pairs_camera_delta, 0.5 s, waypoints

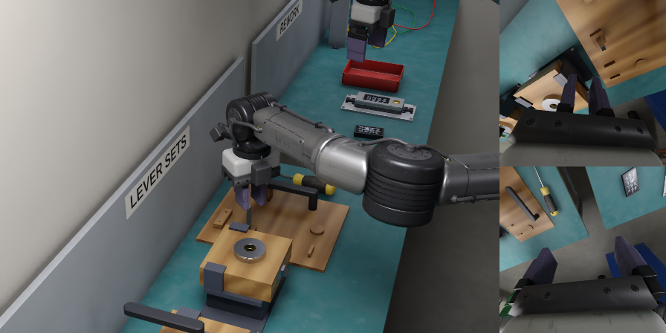R 254 -259 1460, -3 85 53, 55 -43 72, 94. L 1 58 1258, -3 85 53, 88 -23 42, 22. Camera 861, 3 -85 -53

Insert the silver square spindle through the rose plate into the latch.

R: position x=+0 y=+0 z=+0 | L: position x=+0 y=-11 z=+53 rotation rx=+1.0 ry=-34.6 rz=-21.7
